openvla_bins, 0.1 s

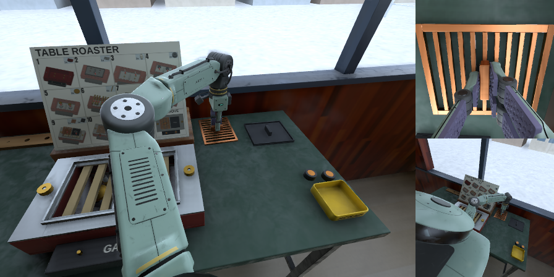R 38 -53 753, 0 76 65, -19 -64 74, 12. Base. Camera 478, 0 -76 -65

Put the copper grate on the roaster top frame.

128 121 121 128 128 128 1 128 128 128
